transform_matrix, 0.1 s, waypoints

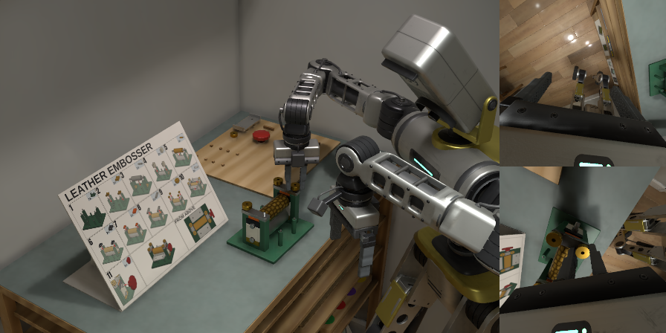R 296 -277 134, 0 0 -100, -96 26 0, 24. L 368 165 263, 0 0 -100, 0 -100 0, 110. Base. Camera 862 1045 1045, -27 -81 -51, -95 32 -1
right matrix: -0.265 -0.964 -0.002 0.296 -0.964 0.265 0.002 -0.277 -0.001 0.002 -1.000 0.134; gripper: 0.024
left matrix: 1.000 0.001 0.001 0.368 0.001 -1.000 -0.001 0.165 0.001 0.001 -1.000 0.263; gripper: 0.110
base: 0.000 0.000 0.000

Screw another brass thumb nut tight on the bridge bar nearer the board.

right matrix: -0.276 -0.961 -0.001 0.297 -0.961 0.276 0.002 -0.278 -0.001 0.002 -1.000 0.134; gripper: 0.000
left matrix: 1.000 0.002 0.001 0.369 0.002 -1.000 -0.001 0.165 0.001 0.001 -1.000 0.264
